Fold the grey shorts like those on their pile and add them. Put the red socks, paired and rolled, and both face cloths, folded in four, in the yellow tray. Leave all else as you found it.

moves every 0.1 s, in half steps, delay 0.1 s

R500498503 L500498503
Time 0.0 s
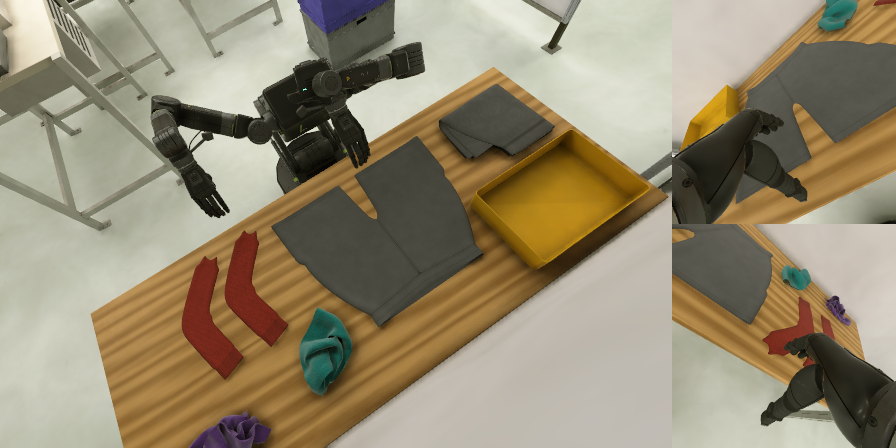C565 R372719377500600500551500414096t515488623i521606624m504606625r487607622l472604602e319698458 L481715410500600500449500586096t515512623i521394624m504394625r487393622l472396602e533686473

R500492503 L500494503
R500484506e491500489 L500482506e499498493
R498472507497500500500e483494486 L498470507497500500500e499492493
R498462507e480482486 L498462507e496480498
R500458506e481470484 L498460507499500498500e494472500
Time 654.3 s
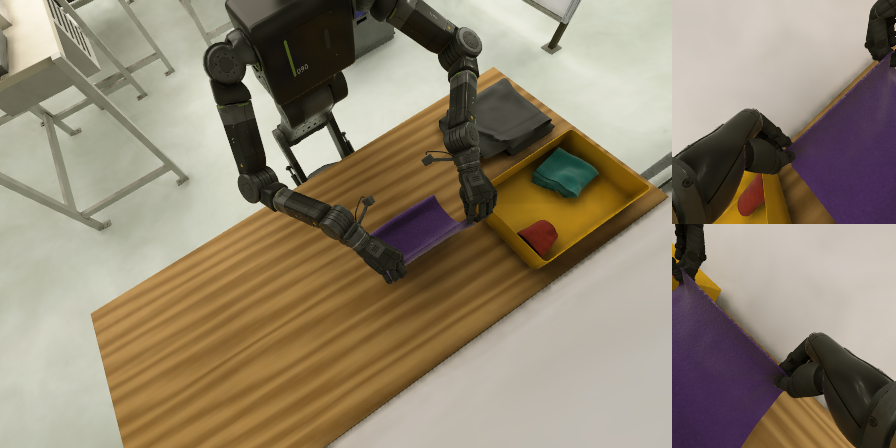C565 R515716310538588472571453447000t515538625i520550626m504549625r488546622l472549609e414699375 L567713344511588454480547586000t517461625i523448626m504453624r487453621l473451610e569676465

R502496490 L508498494
R509496482499500498500 L511496485499498498500
R512496480497500497500 L514494480497498500500
R512496480 L516494481497500500500
R512494480497500497500 L516494481496500498500
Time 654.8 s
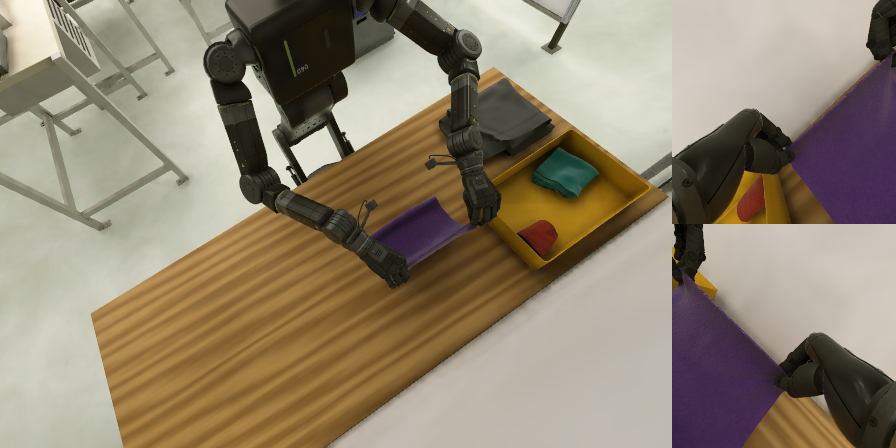C565 R518716305539587471570452448000t515538625i520550626m504549625r488546622l472549609e417697373 L570713340511588453479548585000t517461625i523448626m504453624r487453621l473451610e568676461

R512494480 L516494481
R512496480499500498500 L516496481497500500500
R512496480497500497500 L516496481496500498500
R510494478 L514496480
R509494479497500497500 L514494483
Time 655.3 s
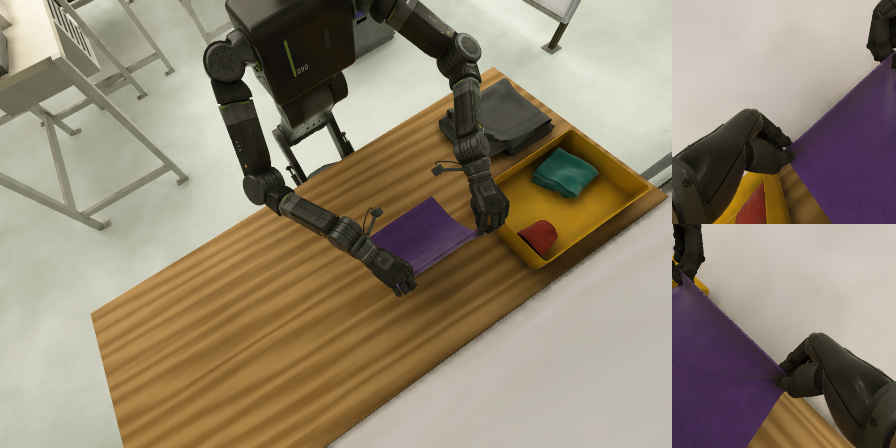C565 R522715299541586470569449449000t515538625i520550626m504549625r488546622l472549609e421694370 L574713333512586450480551584000t517461625i523448626m504453624r487453621l473451610e566675456

R505496488 L508494491499500498500
hold
L503496503
hold
hold
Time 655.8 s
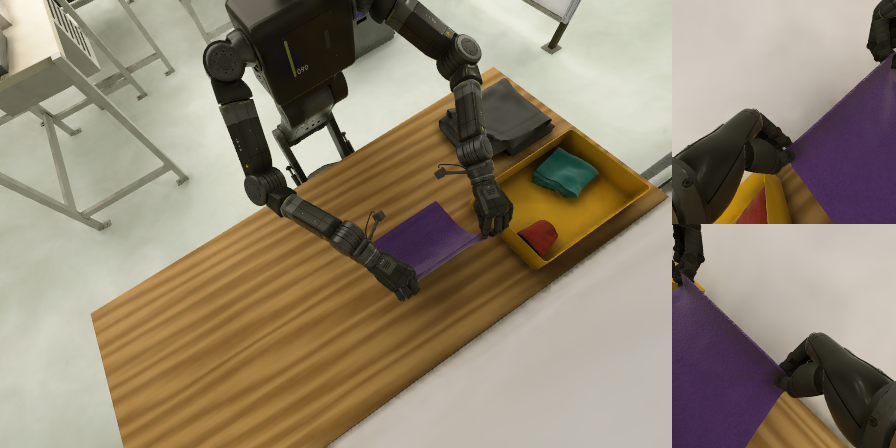C565 R522715298542586469569448449000t515538625i520551626m504549625r488546622l472549609e422693370 L575712333512586450480551583000t517461625i523448626m504453624r487453621l473451610e566674455

R497498503 L500498503
R489498512 L493498514
R483498523 L485498526
R478498529 L482498531
R478496529 L482498531
R478498529 L482500531e506508526
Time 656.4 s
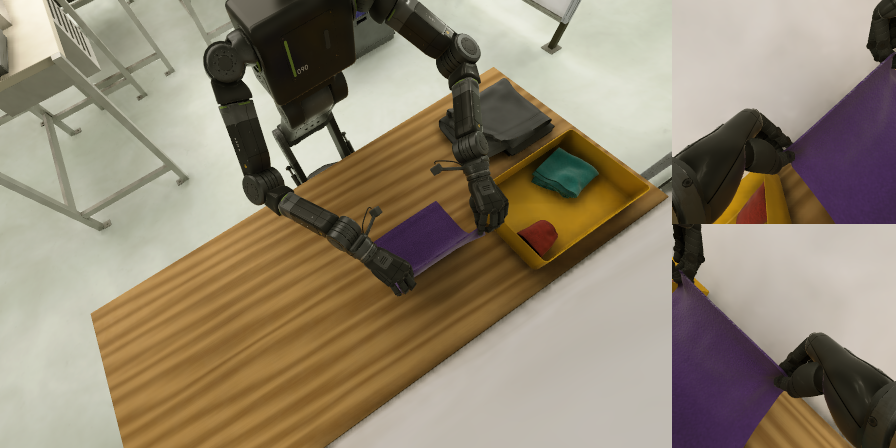C565 R519715304542585469569448449000t515538625i520550626m504549625r488546622l472549609e417697373 L571712338512586450480551583000t517461625i523448626m504453624r487453621l473451610e567677461

R479498528 L483500530e506506526
R479500528 L482500531e503510529
R479498528 L482500531497500500500e501514528
R478502529499500498500 L482504531
R478506529497500497500 L482506531497500500500
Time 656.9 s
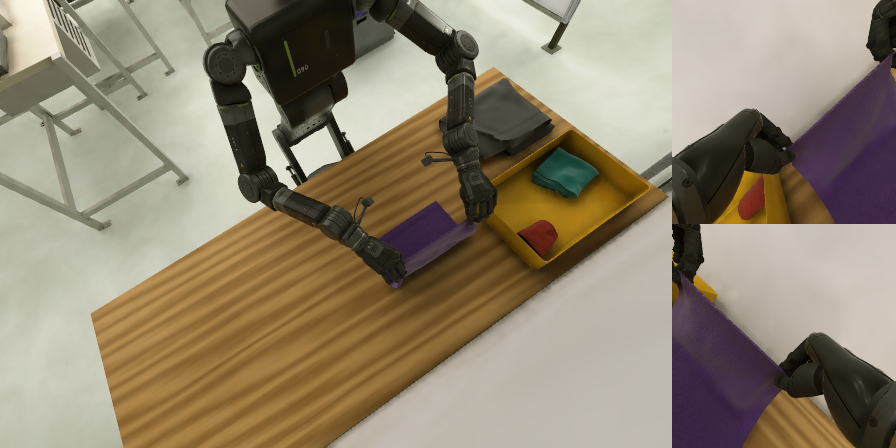C565 R514715310542585469568448449000t515538625i520550626m504549625r488546622l472549609e411702378 L567713345512585449480552583000t517461625i523448626m504453624r487453621l473451610e567681468

R478510527497500497500 L483510530496500498500
R480512525497500497500 L484512527
R480514525 L484512527497500500500
R480514525497500497500 L484512527496500498500
R480514525497500497500 L484516527496500498500
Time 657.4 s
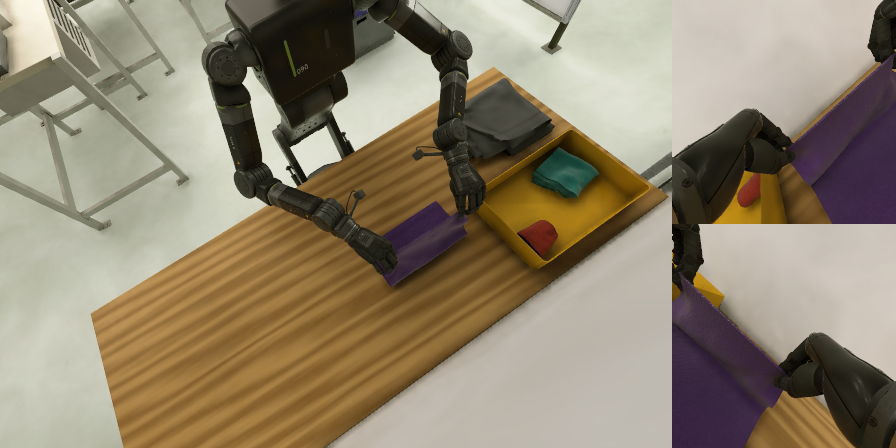C565 R510719318544584467567445450000t515538625i520551626m504549625r488546622l472549609e405706385 L562716352513584447481555581000t517461625i523448626m504453624r487453621l473451610e565686476

R481516527499500496500 L485516529496500498500
R481516524498500494500 L484516527494500500500
R481518524496500495500 L485518526494500500500
R483520523496500495500 L485520526496500498500
R484520524496500495500 L485520526496498498500
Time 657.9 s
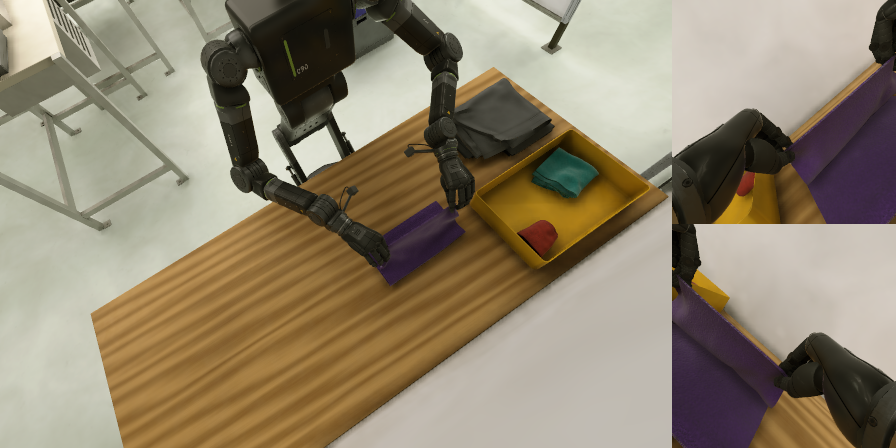C565 R505724325548581465565441452000t515538625i520551626m504549625r488546622l472549609e400710393 L557722359513581443481559579000t517461625i523448626m504453624r487453621l473451610e560693484

R483520523497500497500 L487520524496498498500
R483522520497500497500 L487522522493500498500
R484524519496500495500 L488524520
R486524517 L488524520496500498500
R489516512499500498500 L493514514
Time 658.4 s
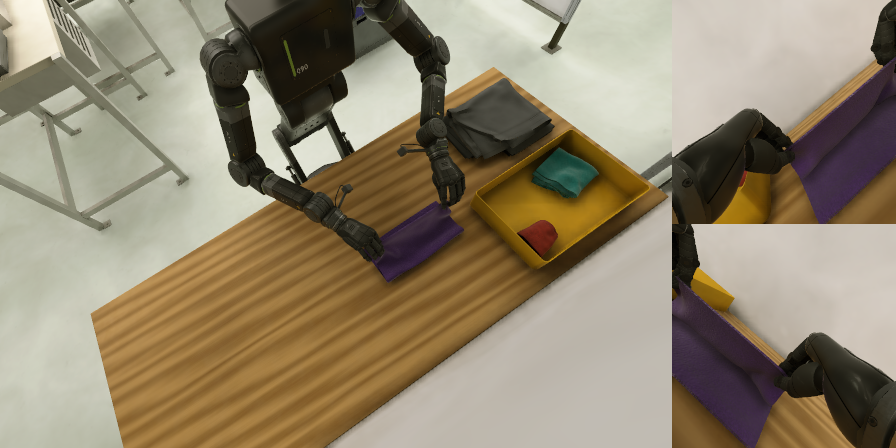C565 R501730330550578463563438453000t515538625i520551626m504549625r488546622l472549609e396712401 L554728364514578440482562576000t517461625i523448626m504453624r487453621l473451610e552700490

hold
hold
hold
R495504504499500498500 L498506504
R491508508 L493512511497500500500
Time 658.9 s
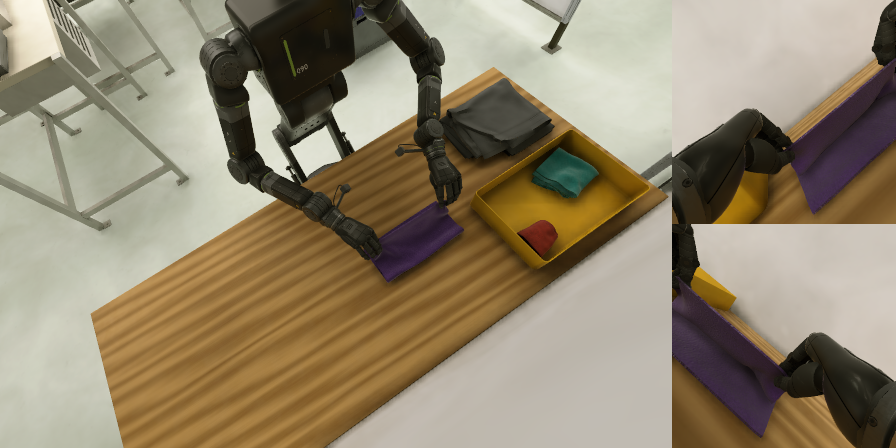C565 R501731331550578462562437454000t515538625i520551626m504549625r488546622l472549609e395712402 L553729366515578439482563576000t517461625i523448626m504453624r487453621l473451610e551701491

R489510509499500498500 L490514513
R489510509497500497500 L492516512497500500500e482510513
R489512509 L493516511496500498500
R491514508499500498500 L493516511
R491516508499500498500 L492518512
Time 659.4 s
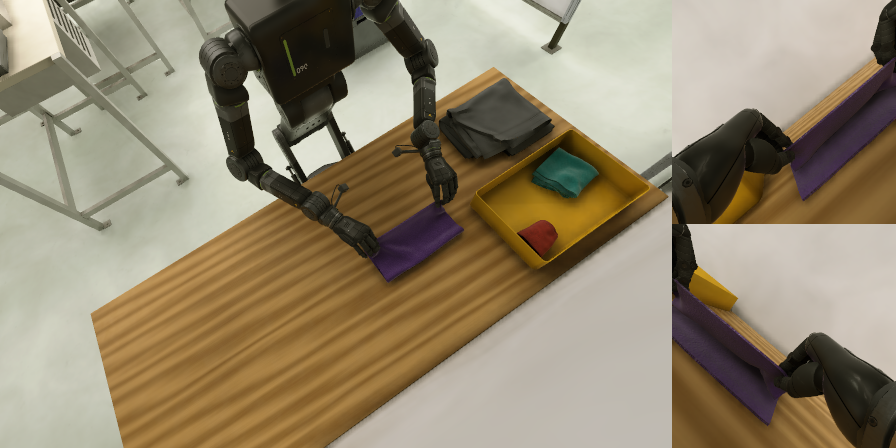C565 R498735334552576461561435455000t515538625i520551626m504549625r488546622l472549609e393713406 L550734369515576437482565574000t517461625i523448626m504453624r487453621l473451610e545705495

R491514508 L493518511497500500500
R492514509500500497500 L495518512
R494514508 L495518512499500498500
R494514505499500498500 L495516510
R494512505497500497500 L495518510499500498500
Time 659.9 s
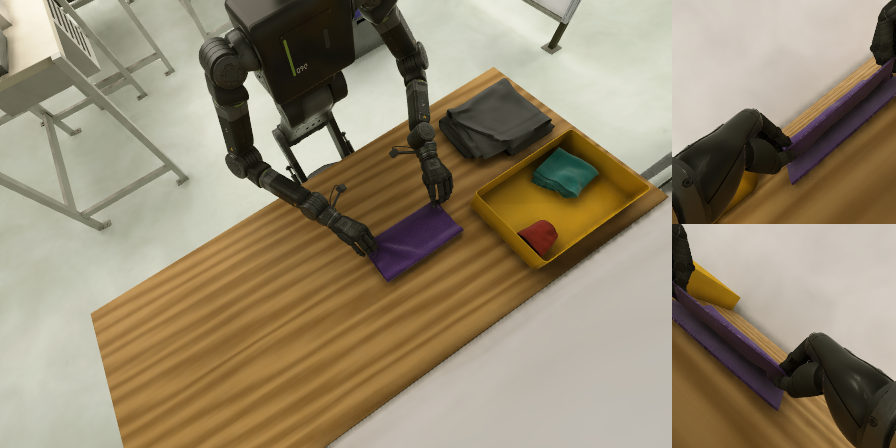C565 R497739336553575461560434455000t515538625i520551626m504549625r488546622l472549609e392713409 L549738371515575436483566573000t517461625i523448626m504453624r487453621l473451610e538708498

R495508504 L500510506
hold
R499500498
hold
Ri499484493r500501500 Lt501474488i496519492
R500498497t502521491i500491496m500499498r499506500l499505501 L502498499t500483492i497511495m501499499r500495501l498495500
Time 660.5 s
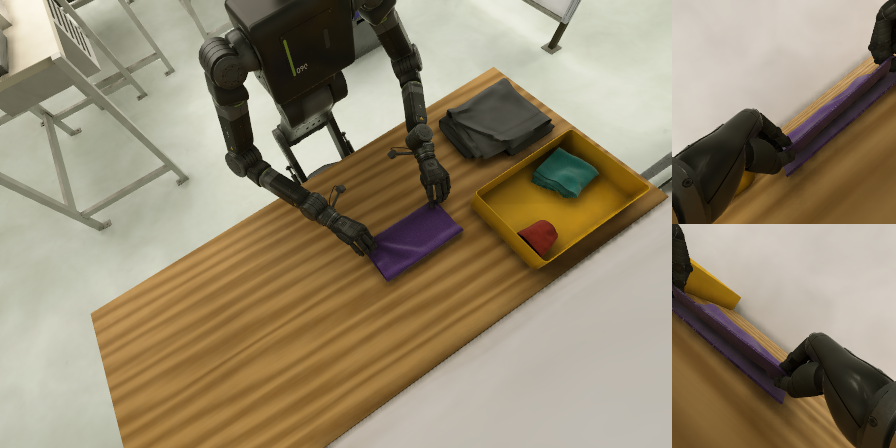C565 R496740337554574460559433456000t516538625i522551626m504550625r488547622l472549609e392713410 L548740372516574435483567572000t517461625i522447626m504453624r487453621l473451610e535709498

R502496496t501503497i500505500m500510500r499512500l499511501 Lt499500498i498497499m500489501r499486501l498487501
R503496497t499489499i499514500m500517501r500515500l500518500 L502496496t498512500i499489500m500485501r500484501l499479501
R503494497t499486500i499515499m500515500r500516501 L503494495t498515501i499491498m500481501r501489500l501485500
R505494496t499485501i499513499m500510500r500511500l501507499 L502492493t499514501i499487499m500484501r501492499l501493499
R505494496t500494501i500505500m500503500l501505499 L500494494t500506500i499490498m500488500r500494499l501498499
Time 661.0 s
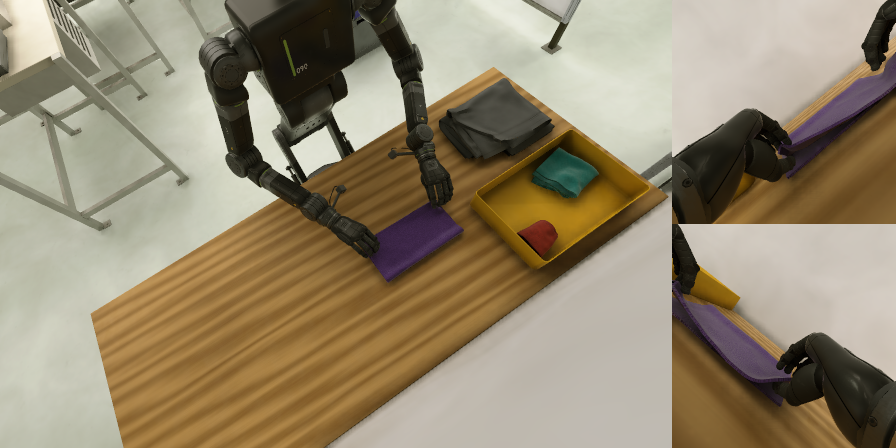C565 R497739336554574460559433456025t515527624i521567625m504567625r487566622l472567609e392713409 L549739371516574435483567572023t515473624i521436625m504434625r488436622l472431610e536709497

R506494498t500499500 L500494494t500501500i500495500m500497500r500496500
R506492498i500499500 L500494494i500501500m500502500
hold
R503496497 L500496497
Lm500501500
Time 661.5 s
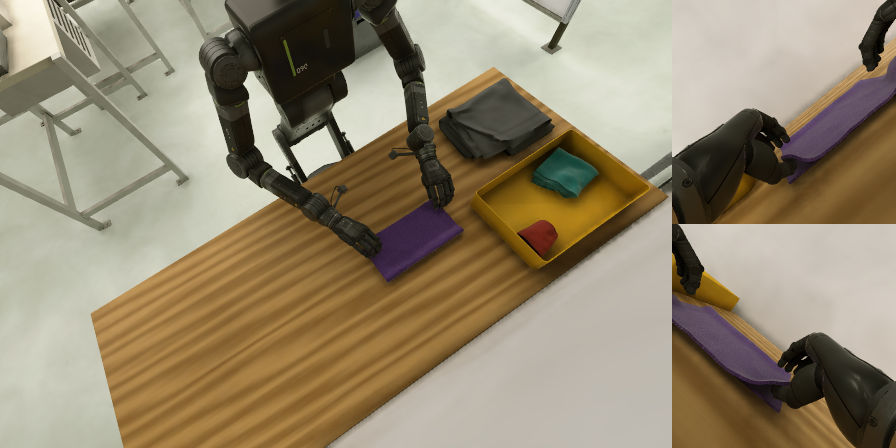C565 R498738335554574460559433456027t515526624i521568625m504567625r487568622l473570609e393713408 L549738370516574435483567572027t515474624i521432625m504432625r488432622l472430610e538708497

R498498501
R492498506 L497498508
R485496513 L493496519
R480496517 L490496525
R480496520 L489496528
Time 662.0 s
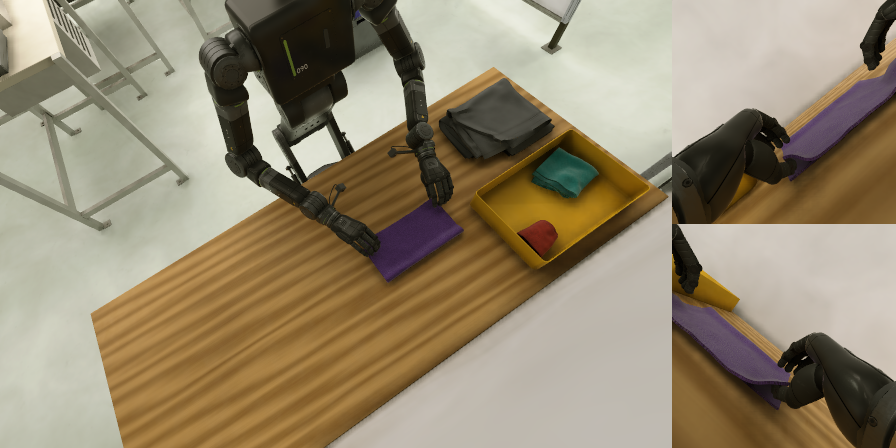C565 R496738338554574460559433456027t515526624i521568625m504567625r487568622l473570609e391713410 L548738373516574435483567572027t515474624i521432625m504432625r488432622l472430610e537708500

R477496519 L491494529
R476494521 L491492529
R477488519 L489486528
R479480518 L491480526
R482468516 L493468522e521484524
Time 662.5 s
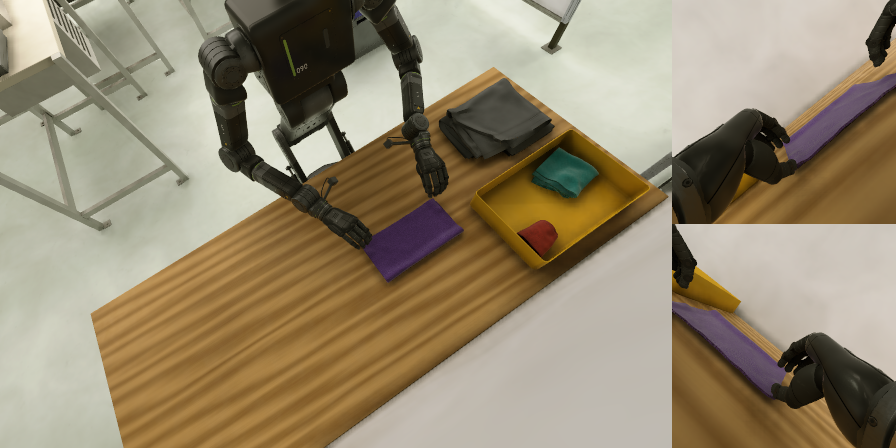C565 R489735343554574460559433456027t515526624i521568625m504567625r487568622l473570609e384713416 L545735381516574435483567572027t515474624i521432625m504432625r488432622l472430610e537706508

R488454513 L493456516e532478520
R491442508 L496444511e543472511
R495434504 L498434504e548470504
R502434499 L500432497e549470495
R503436495 L502436496e545472491
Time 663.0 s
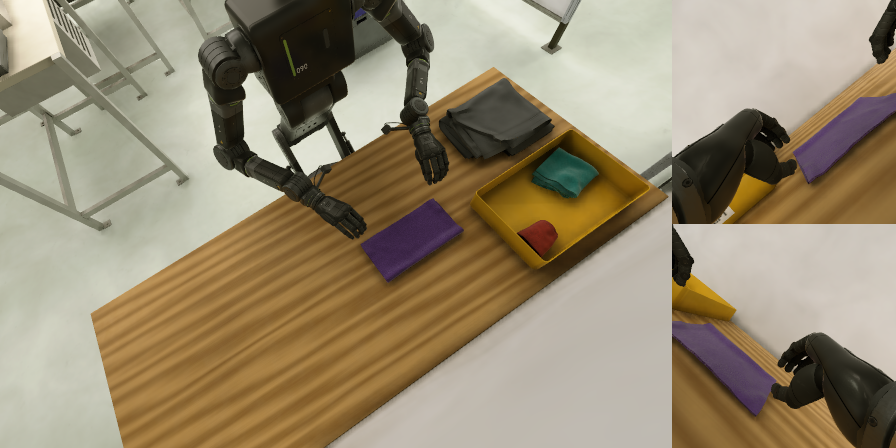C565 R487719345554574460559433456027t515526624i521568625m504567625r487568622l473570609e381712415 L544719384516574435483567572027t515474624i521432625m504432625r488432622l472430610e548699510

R502460496 L502462496e526482494
L500486497e509494498
hold
hold
L500500500
hold
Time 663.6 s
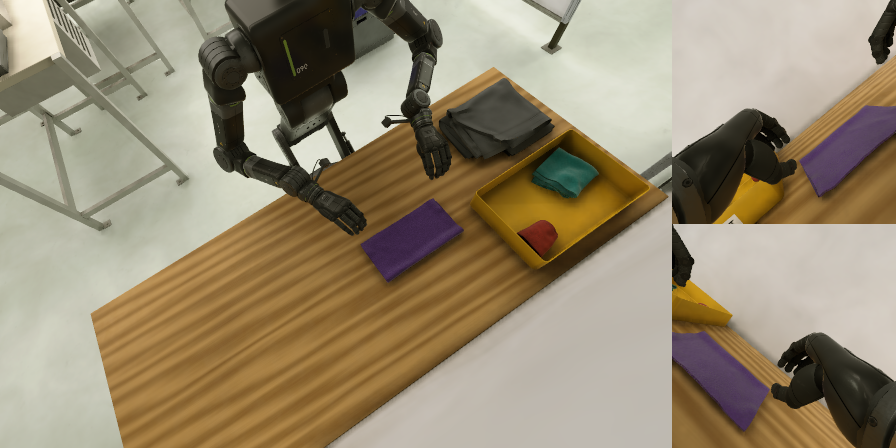C565 R487714345554574460559433456027t515526624i521568625m504567625r487568622l473570609e382711414 L544714384516574435483567572027t515474624i521432625m504432625r488432622l472430610e551697509

R502500499
R503502497
hold
hold
hold
R515496503504488507500t500496500i500504500m500505500r500504500l500504500 L510492505510504502500t500505500i500495500m500495500r500495500l500495500
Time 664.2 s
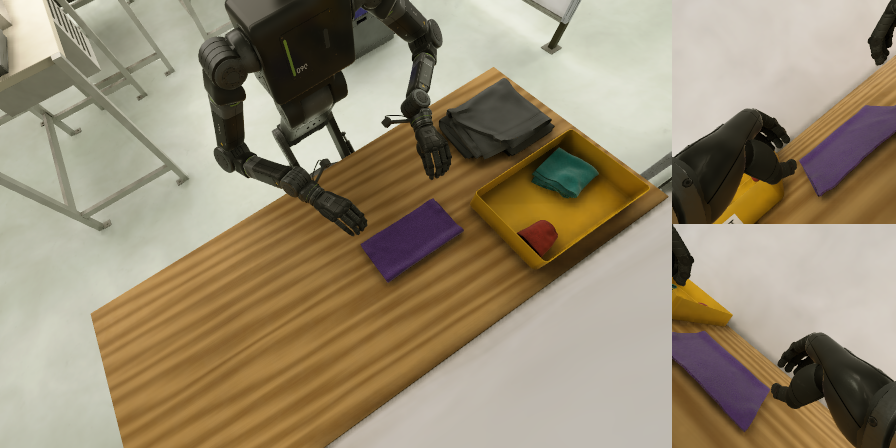C565 R488715345554574460559433456027t515526624i521568625m504567625r487568622l473570609e382712414 L544714384516574435483567572027t515474624i521432625m504432625r488432622l472430610e551697509

R531496508506476513500t500490500i500510500m500510500r500510500l500509500 L520486514520506504500t500511500i500490500m500490500r500489500l500489500
R535496510506472516500 L526484518524508503500t500512500i500488500m500488500r500489500l500488500
R536498511507472518500 L525484520524510503500r500492500
R534496513507472518500l500502500 L525482526524510503500
R534496516509472516500 L525482529525510505500r500498500
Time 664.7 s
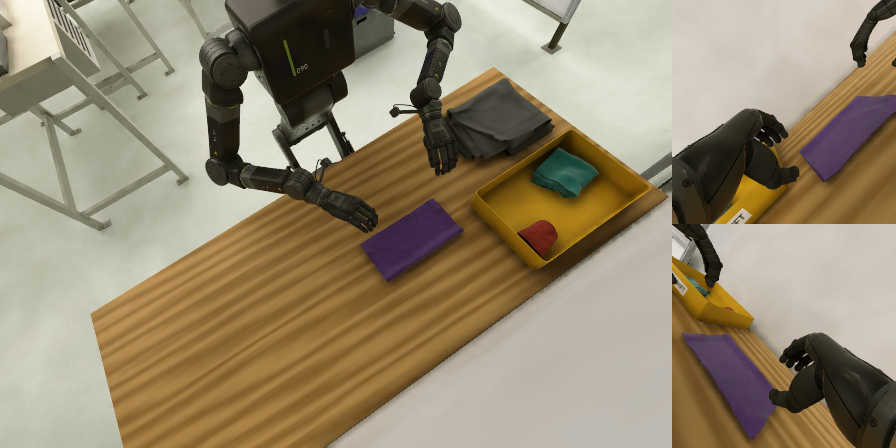C565 R496715348551583475576444467046t515517624i521577625m504577625r487578622l473579609e381703390 L549711389510585449487552584051t515486625i521420625m504420625r487420622l472418610e568679509

R534496516509472516500 L525482529525510505500
R536496517507472518500 L526480530524508503500
R536496517506472516500 L527480532524510503500
R535498520505472515500 L526482533524512503500
R537498521501472517500 L527480538517516501500
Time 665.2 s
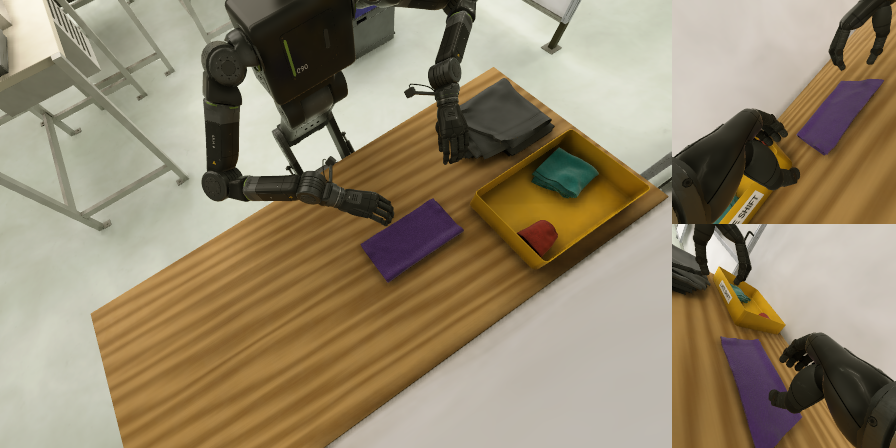C565 R505714353541591493590459486046t515516624i521577625m504577625r487578622l472580609e390694372 L556707398503595469494532595052t515487624i521419625m504419625r487419622l472418610e576659512

R538500523499474517500 L525480539508522501500
R539504524499474517500 L526480543504526502500
R539508527499472517500 L527480548503526500500
R540508526499472517500 L529478549503526500500
R540510526499472517500 L527476550503526500500
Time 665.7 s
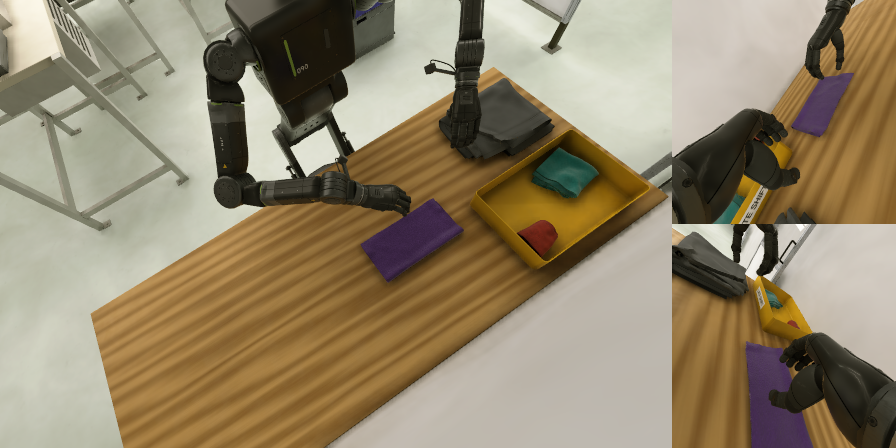C565 R517717361524597501596476513046t515516624i521578625m504577625r487578622l472580609e407689364 L565702411497597476517524596052t515487624i521419625m504419625r487419622l472417610e576645522

R540512526497472515500 L526476552504526499500
R542514527497472515500 L527476556504526499500
R540516529497474518500 L525476555504526502500
R539516527497476515500 L523476551504524502500
R523508515499484508500 L513484531503514500500
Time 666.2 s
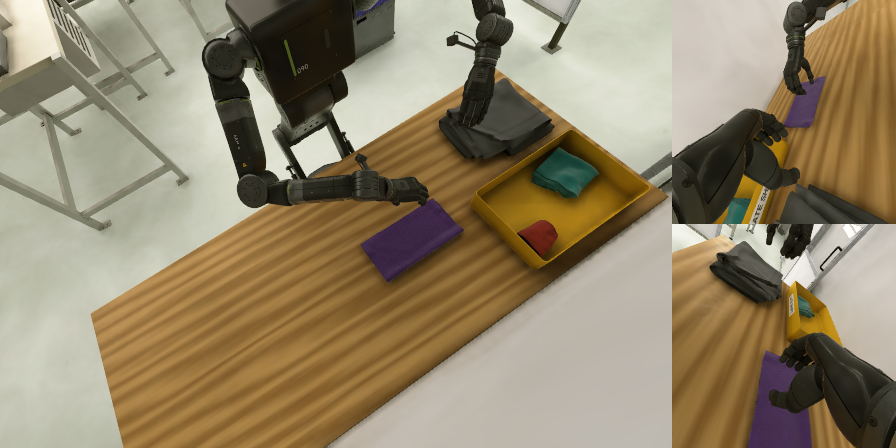C565 R527721368509600503593491536046t515516624i521578625m504577625r487578622l472580609e427684363 L572696425492598480536522591052t515487624i521419625m504419625r487419622l472417610e573636529

hold
L496498501500502500500
hold
R498498501 L497498500
hold
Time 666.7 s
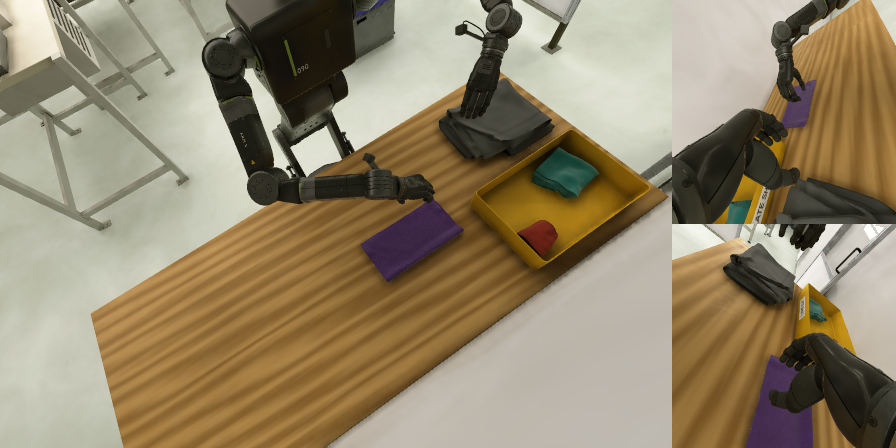C565 R529722369506600503591493540046t515516624i521578625m504577625r487578622l472580609e428684363 L573695428491598481541521589052t515487624i521419625m504419625r487419622l472417610e572636530

hold
R497496503
L496496498
hold
L496498498
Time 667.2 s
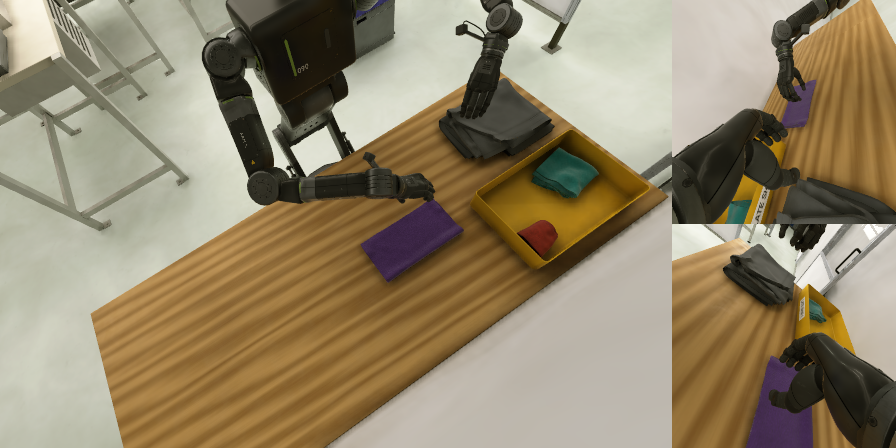C565 R529722369507600503591493540046t515516624i521578625m504577625r487578622l472580609e428684363 L573695427491598481540521589052t515487624i521419625m504419625r487419622l472417610e572636530

hold
hold
B504501500
B515505500
B529510499
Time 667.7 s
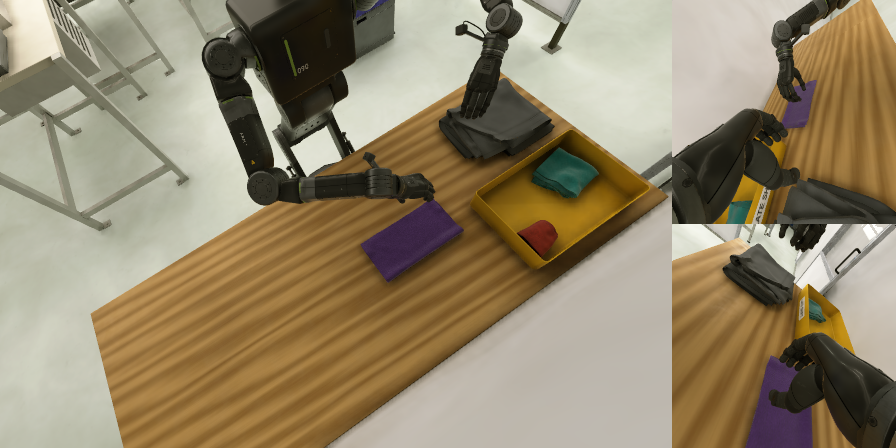C565 R531721368507600503591492540046t515516624i521578625m504577625r487578622l472580609e431684362 L575694426492598480541521589052t515487624i521419625m504419625r487419622l472417610e575636528

B539514499
B543515499
B538513499
B527509499
hold
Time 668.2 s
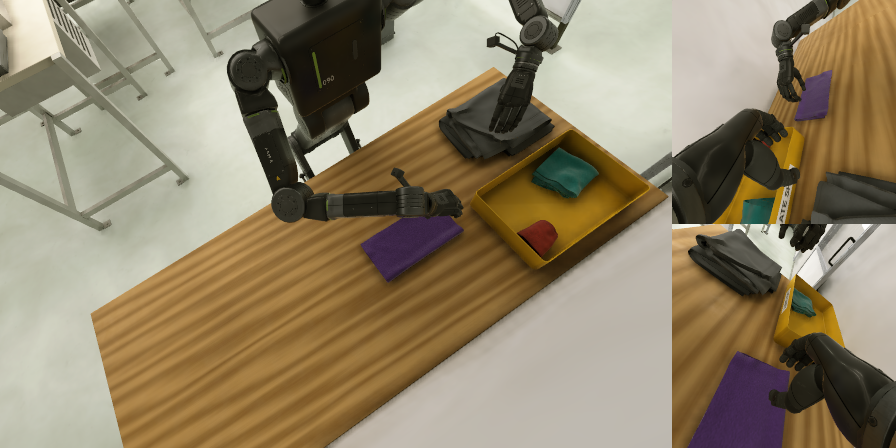C565 R549723353506600504592493540046t515516624i521578625m504577625r487578622l472580609e447684349 L594696411490598481541521589052t515487624i521419625m504419625r487419622l472417610e592636515

hold
R487492509
hold
hold
hold
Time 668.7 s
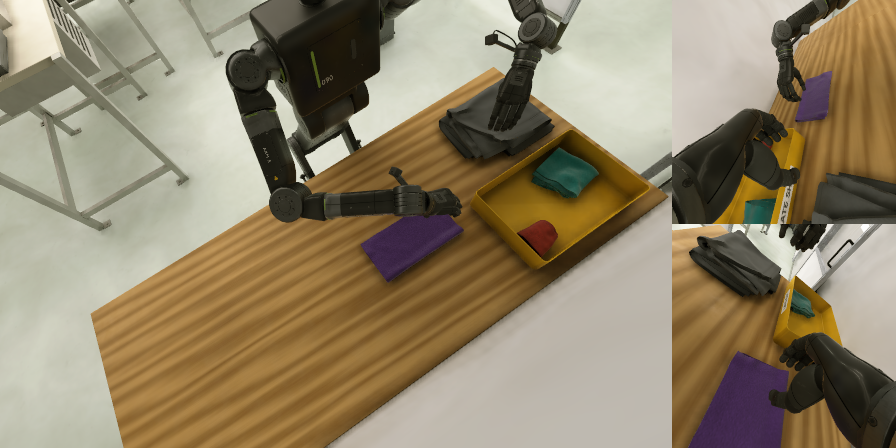C565 R547721355507600503592493540046t515516624i521578625m504577625r487578622l472580609e447684349 L591695413491598481541521589052t515487624i521419625m504419625r487419622l472417610e591636515

hold
hold
hold
hold
R511510509497496505500
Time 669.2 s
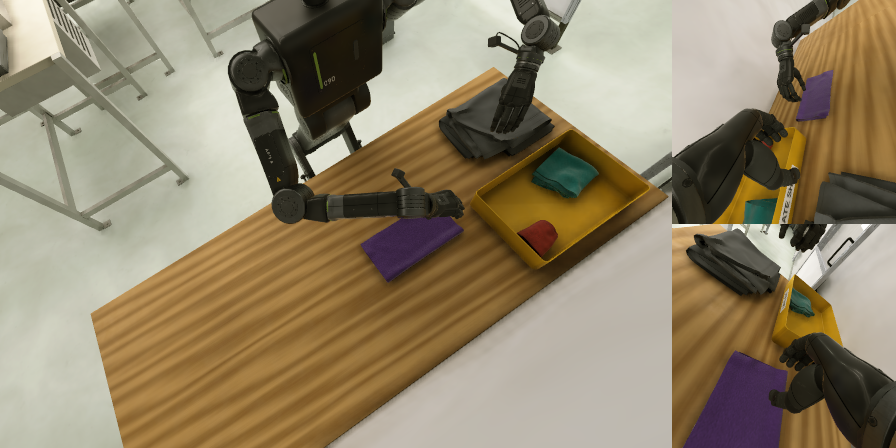C565 R547722355506600503591493540046t515516624i521578625m504577625r487578622l472580609e447684349 L592695412491598481541521589052t515487624i521419625m504419625r487419622l472417610e592636515

R524524516495492510500
R530530519493490511500
R524532516492488512500
R519534516492488512500
R517536514493490511500
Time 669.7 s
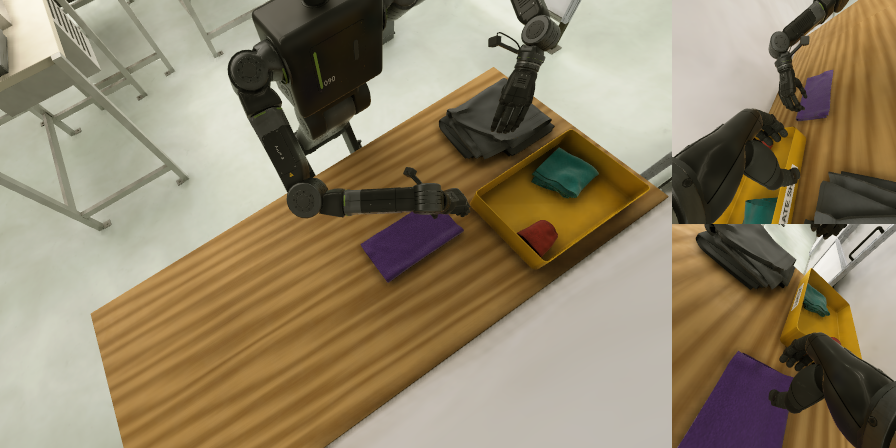C565 R554730359496600498587505548046t515516624i521578625m504577625r487578622l472580609e459682353 L592695412491598481541521589052t515487624i521419625m504419625r487419622l472417610e592636515

R516536513495492510500
R513538510495492507500
R508540506495496504500
R505540506
R501528504
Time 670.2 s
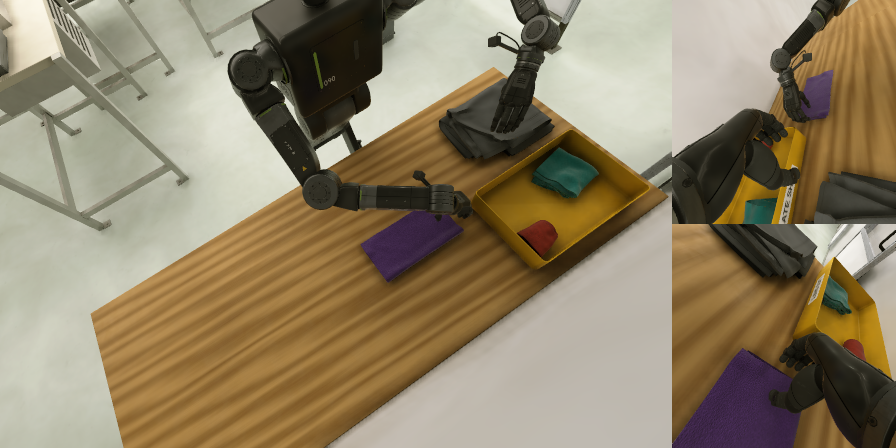C565 R557741361490599494584512552046t515516624i521578625m504577625r487578622l472580609e467683358 L592695412491598481541521589052t515487624i521419625m504419625r487419622l472417610e592636515

R498516501
R497508500
R498506501
hold
hold
